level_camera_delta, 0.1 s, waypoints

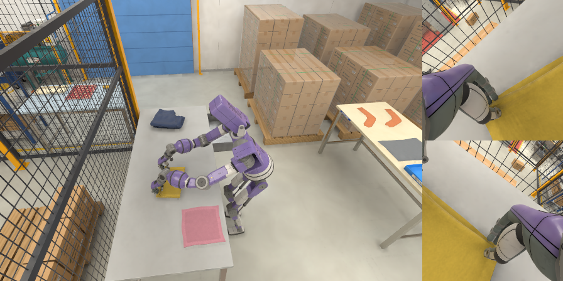R -376 1417 1198, 15 99 1, -99 15 -7, 15, tips 15 32 124, 21 62 125, 4 62 125, -12 62 121. L -384 1417 981, 16 99 -1, 99 -16 -4, 15, tips 15 -32 124, 21 -62 125, 4 -62 125, -13 -61 122. Base. Camera 2262, 0 68 74, 100 -1 0

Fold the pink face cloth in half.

R495488499499500505510t500493500i500507500m500507500r500507500 L495488500500500506513t500508500i500492500m500492500r500491500 B500500500
